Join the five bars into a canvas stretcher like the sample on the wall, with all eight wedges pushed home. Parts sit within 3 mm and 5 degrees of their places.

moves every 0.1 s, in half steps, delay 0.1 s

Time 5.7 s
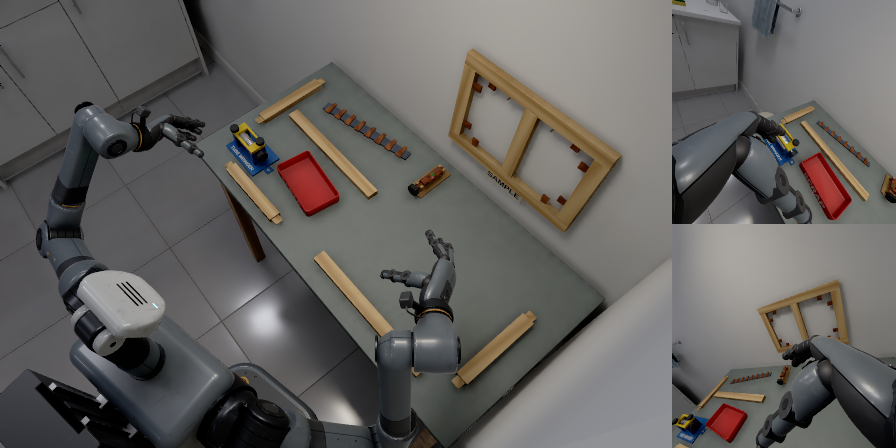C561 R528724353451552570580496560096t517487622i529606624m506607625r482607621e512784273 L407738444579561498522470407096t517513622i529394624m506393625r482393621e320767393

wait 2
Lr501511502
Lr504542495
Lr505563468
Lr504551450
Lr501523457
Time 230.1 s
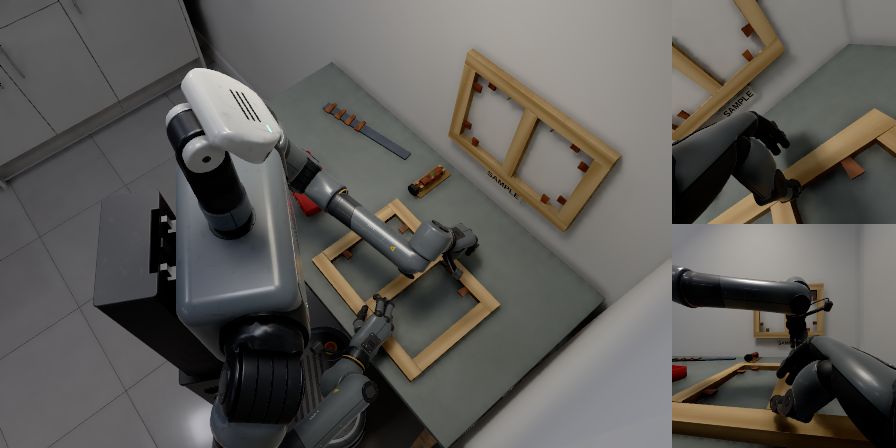C561 R509796356504558581578447534025t517526624i525567624m506568624r487540567e445735248 L568794386502600498419500441048t516485623i526421625m506421624r487460567e469743421

R495516497 L497518494502502501500
R496516498 L495522493
R500512500 L496522495
L496526498
R500504500 L500524500
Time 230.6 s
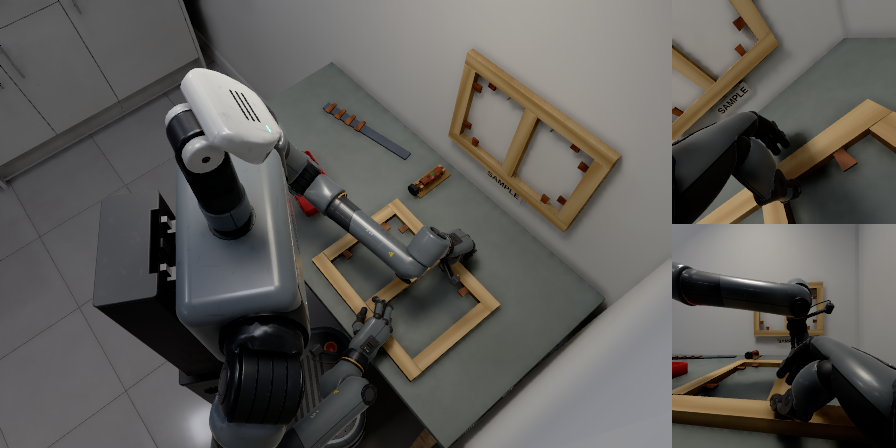C561 R508799355504558581578447534023t518528623i525567624m506568624r487540567e444735250 L567799384501600499419500441048t516485623i526421625m506421624r487460567e469743419

R500504500500500500500 L500516500
Rt498497500
hold
Rt497496501 Lt500497500i500503500m500503500
Lt500491500i499508500m500508500
Rt497495501 Lt500488500i499512500m500512500
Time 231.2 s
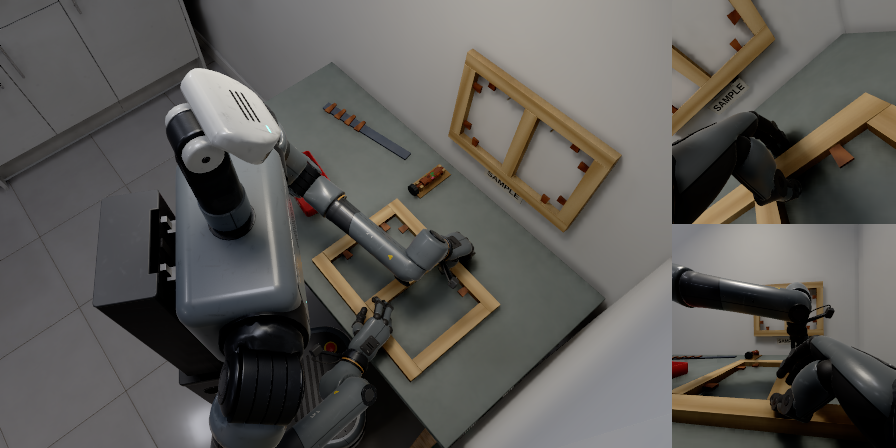C561 R508799355503558582578447534022t518528623i525567624m506568624r487540567e444736250 L567801384502600499419500441047t516485623i526421625m506422624r487460567e469743419

Lt500497500i500501500m500501500
Rt497494501 Lt501487497i500505498m500505498r500500498
Lt503474492i499511497m500511495r500500497
Rt496494501 Lt504466487i499518495m500517493
Rt496494501 Lt504468488r500500497
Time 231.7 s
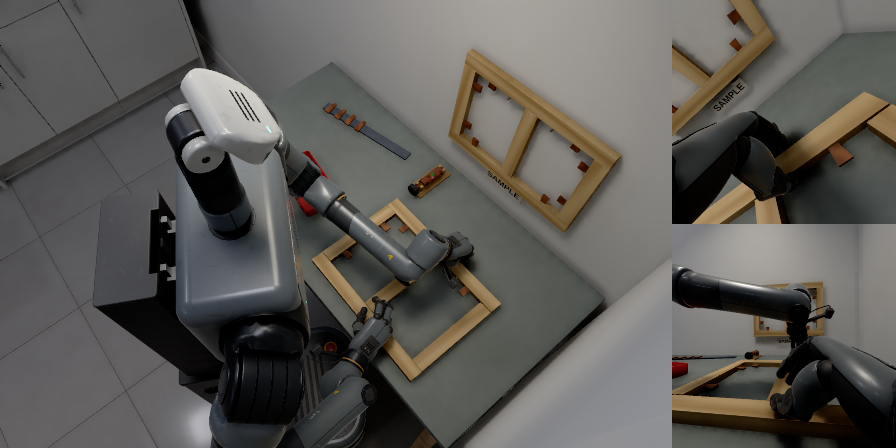C561 R508799355503558582578447534023t518528623i525567624m506568624r487540567e444735250 L567802384501600499419500441030t517475623i526429624m506429624r487460565e469743419

R500504500 Lt504467488i498519495m500518494r500500497
Rt496493500 Lr500500497
Lr500500497
Lt504468488i499517495m500516494r500500497
Rt496493501 Lt504470489i499516496
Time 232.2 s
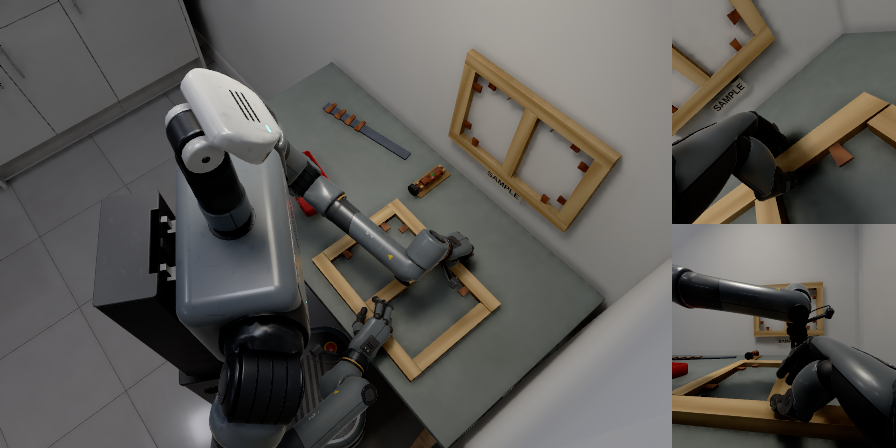C561 R508799355503558582578447534023t517527623i525567624m506568624r487540567e444735250 L567801384502600498419500441029t516475623i526430624m506430624r487460561e469743419

Rt496493501 Lt504471490i499515496m500514495r500499498
Lt503472490i499514496
Rt496492501 Lt503473491m500513495
L501500498t503474492r500499499
Rt495492501 L501500494500502500500i499513497m500513496
L500500491r500499499
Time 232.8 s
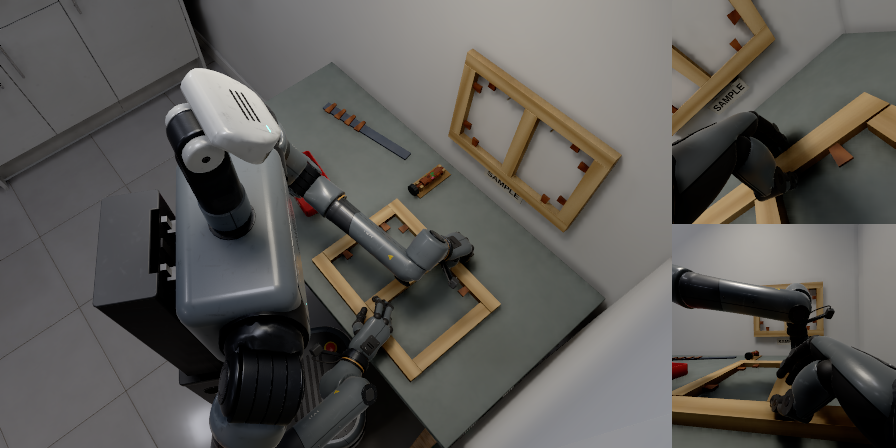C561 R508798355503558582578447534024t517527623i525567624m506568624r487540567e444735250 L567801384502600499419500442029t516475623i526430624m506430624r487458557e469743419

L501500489
L500500491
L500500491
Rt496492501
hold
